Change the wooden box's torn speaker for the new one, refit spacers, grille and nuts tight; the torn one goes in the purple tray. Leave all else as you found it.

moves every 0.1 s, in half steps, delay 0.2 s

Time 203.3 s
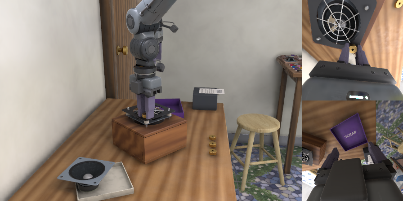C520 R504570576500600500526500597094e559475617 L495593474500600500579500439023e532476431

L500500500500394500500
L500500500500392500500
L500500500500392500500
L500500502500392500500
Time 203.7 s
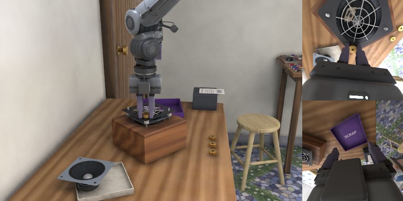C520 R504570576500600500526500597094e559475617 L495593474500600500599500513023e534481428

L500500502500392500500e502514500
L500500500500392500500
L500500500500392500500
L500500500500392500500
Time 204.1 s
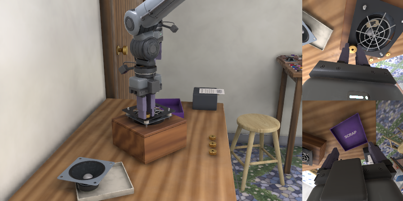C520 R504570576500600500526500597094e559475617 L495593474500600500557500582023e536484427

L500500500500392500500
L500500500500392500500
L500500500500392500500
L500500500500392500500e504514500
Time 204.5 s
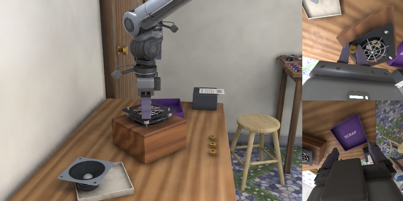C520 R504570577500600500526500597094e559475617 L495593474500600500478500598023e538488426

L500500500500392500500
L500500500500392500500
L500500500500392500500
L500500500500392500500
